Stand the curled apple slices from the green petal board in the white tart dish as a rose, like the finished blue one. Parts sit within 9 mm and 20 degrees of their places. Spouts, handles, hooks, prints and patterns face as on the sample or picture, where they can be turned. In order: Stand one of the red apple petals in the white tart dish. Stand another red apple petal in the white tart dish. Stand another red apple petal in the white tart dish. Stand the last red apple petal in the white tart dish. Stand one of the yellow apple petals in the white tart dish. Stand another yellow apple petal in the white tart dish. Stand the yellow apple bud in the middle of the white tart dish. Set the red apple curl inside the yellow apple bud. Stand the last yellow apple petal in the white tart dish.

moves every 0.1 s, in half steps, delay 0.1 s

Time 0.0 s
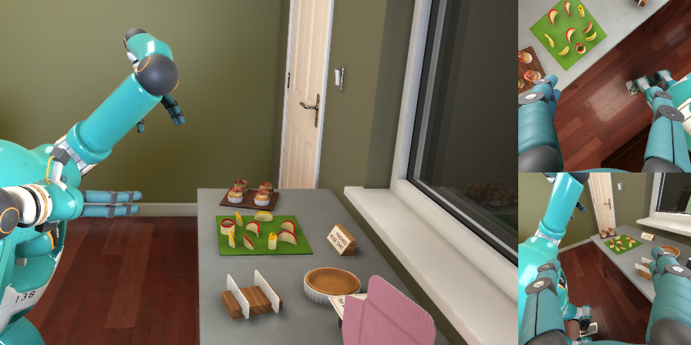C517 R435574449527519594594513470126t500425646i512574647m488574647e400632373 L436574589530593478442500418126t500575645i512426647m488426647e446533534

hold
R500494500 L500494500
R498480500e495478497 L498480500e494480501
R498462502500500498500e489458495 L498464502500500498500e490462500
R498450502e489446495 L498452502e490454500
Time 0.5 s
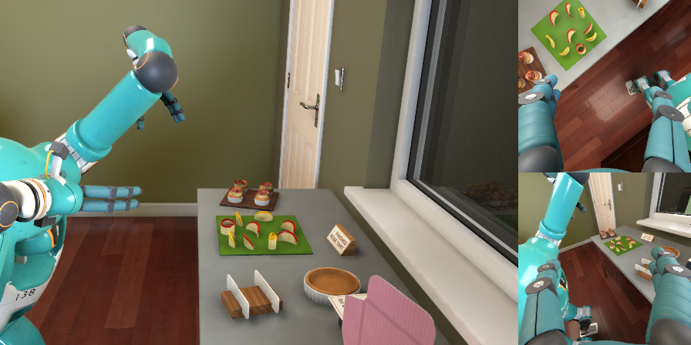C517 R435571449527519594595513470126t500425646i512574647m488574647e400630373 L435570589531593478443500418126t500575645i512426647m488426647e445532534

R498446500e495442495 L498446500e490456500
R500452500e494448499 L500452500e490458500
R500460500e489456502 L500462500498500500500e492460500
R500460500e487458501 L500462500e492460498
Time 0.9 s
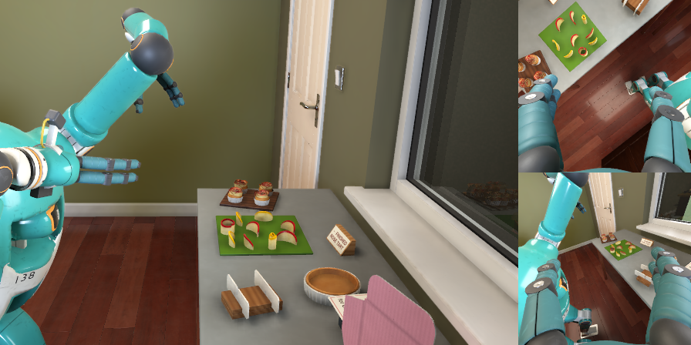C517 R434560449527519594595512470126t500425646i512574647m488574647e398617372 L435559589531592478442500418126t500575645i512426647m488426647e443522534

R500464500e487458503 L500462500500500500500e495464497
R502476498e480470506 L502474498e497470493
R504494499500500502500e480484506 L506490499502500502500e502482492
R504504499 L504502499
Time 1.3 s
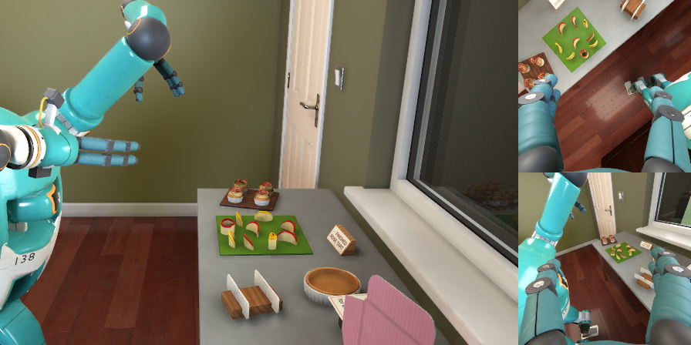C517 R434553449527519594595512470126t500425646i512574647m488574647e395609373 L435552589531592478442500418126t500575645i512426647m488426647e441514533

hold
hold
hold
hold
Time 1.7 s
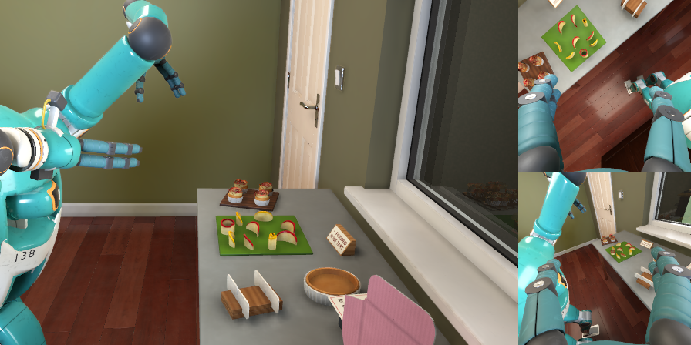C517 R435554449527519594594513470126t500425646i512574647m488574647e393609373 L436553589530593478442500418126t500575645i512426647m488426647e442513532

B501502503
B503506508
B505511513
B507515519
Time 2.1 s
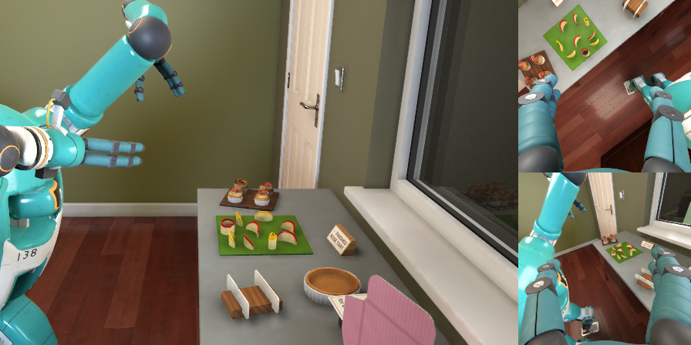C517 R437554451526519595595513471126t500425646i512574647m488574647e396609374 L435553591531593479444500417126t500575645i512426647m488426647e442513534

B509520525
B510524529
L502500502 B512527533
B513530538
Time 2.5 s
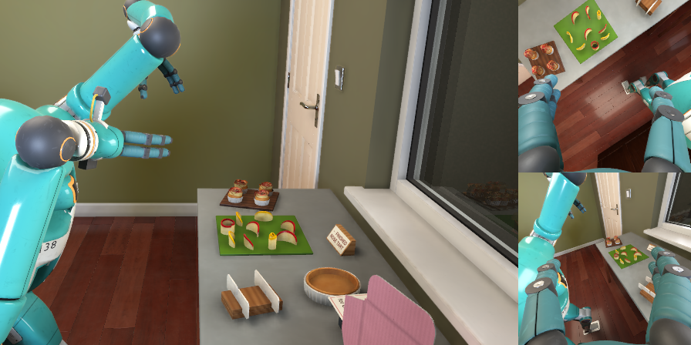C517 R446554467518519596597513479126t500425646i512574647m488574647e410609385 L434553606532593481450500413126t500575645i512426647m488426647e445513548

B514532541
B515534544
B515536545
B515538547
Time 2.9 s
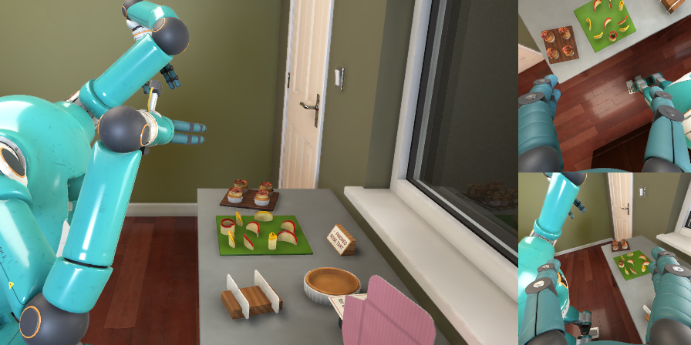C517 R459554492505519598599513492126t500425646i512574647m488574647e432609405 L428553628535593486462500407126t500575645i512426647m488426647e447513572

B516538547
B516537547
B515536546
B515535544
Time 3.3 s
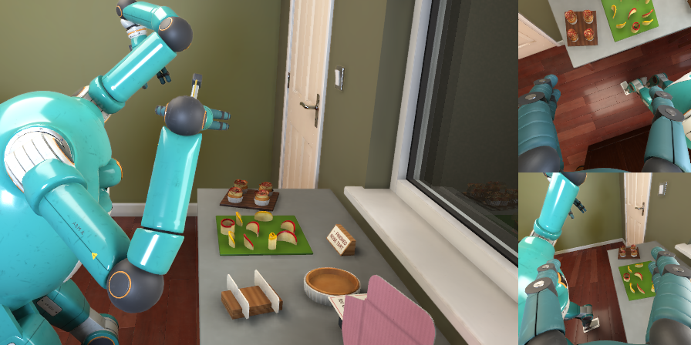C517 R468554523491519598599513506126t500425646i512574647m488574647e455609433 L419553653536593491476500403126t500575645i512426647m488426647e445513600

B514533541
B513530538
B512527535
B511524531
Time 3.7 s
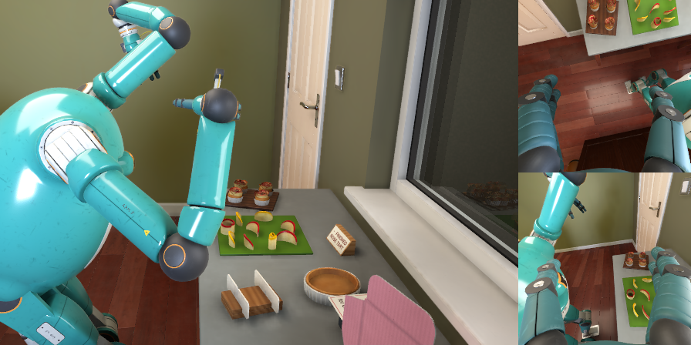C517 R473554550479519596597513519126t500425646i512574647m488574647e471609460 L408553673537593495488500401126t500575645i512426647m488426647e440513624

B509520525
B507516520
B505512515
B504508509
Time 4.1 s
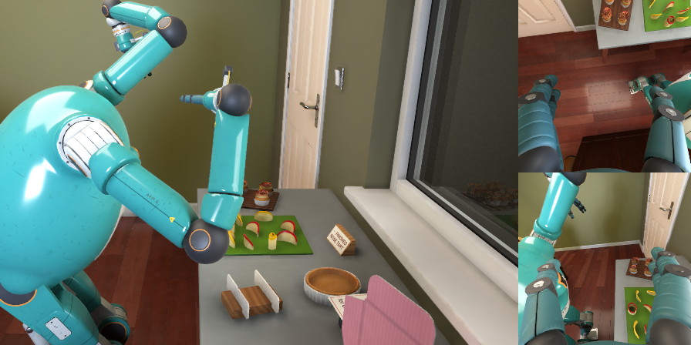C517 R474554566472519594596513526126t500425646i512574647m488574647e480609478 L400553684537593498495500400126t500575645i512426647m488426647e436513639

B502503504
hold
hold
hold
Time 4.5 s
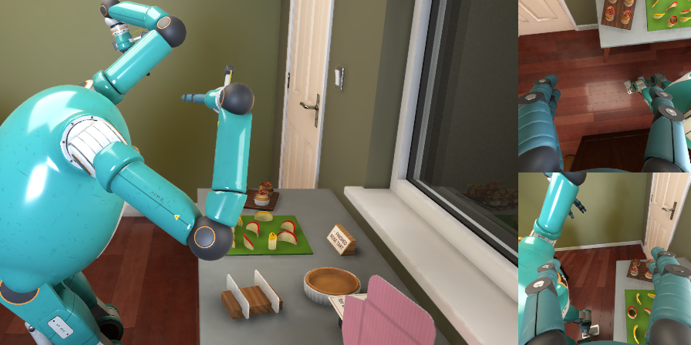C517 R475554568471519594595513527126t500425646i512574647m488574647e482609482 L399553685537593498497500400126t500575645i512426647m488426647e435513642

hold
hold
hold
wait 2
R496496501502498502500
